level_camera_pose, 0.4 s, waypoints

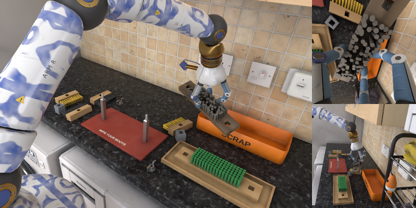R 204 354 648, 22 94 28, 84 -32 44, 54, tips 0 -48 147, 22 15 145, -26 15 145. Base. Camera 526, 3 51 86, 100 -6 0
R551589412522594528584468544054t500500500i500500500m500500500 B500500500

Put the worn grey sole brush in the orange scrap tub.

R588595422533584543552446567038t500521496i499485497m499490498
